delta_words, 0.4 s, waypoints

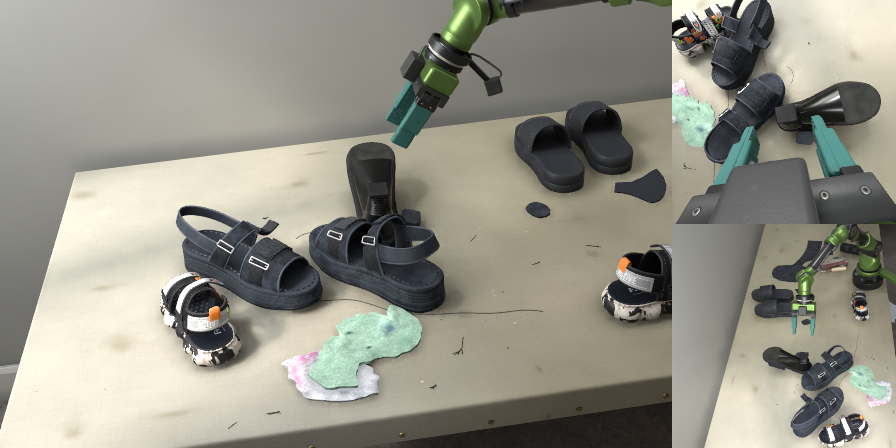R 55 589 1148, -55 84 -2, -5 0 100, 64. Camera 1415, -4 55 83, 100 8 0

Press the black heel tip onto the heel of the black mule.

done
